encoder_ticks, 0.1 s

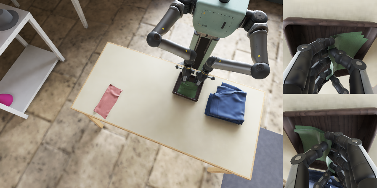R joints 88 20 -117 123 -64 -31 9, 397 -47 55, 24 10 -97, -97 1 -24, 2, tips 0 -14 144, 23 -2 144, 0 6 147, -23 -2 146. L joints 90 20 -119 124 -62 -31 9, 395 53 54, 24 -11 -96, 97 2 24, 0, tips 0 9 144, 23 1 144, 0 -9 148, -23 2 146. Torso joints 817. Base. Camera 1149 -75 1443, -34 -17 -93, -38 92 -3
3050,2272,722,3449,1320,1695,2153,2,0,-14,144,23,-2,144,0,6,147,-23,-2,146,3069,2277,696,3461,1347,1695,2153,0,0,9,144,23,1,144,0,-9,148,-23,2,146,817,0,0,2048

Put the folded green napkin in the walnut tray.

3037,2262,704,3463,1326,1655,2172,0,0,-4,140,23,-2,144,0,-2,144,-23,-6,144,3052,2262,683,3472,1341,1655,2179,0,0,-1,139,23,1,144,0,2,144,-23,7,143,817,0,0,2048
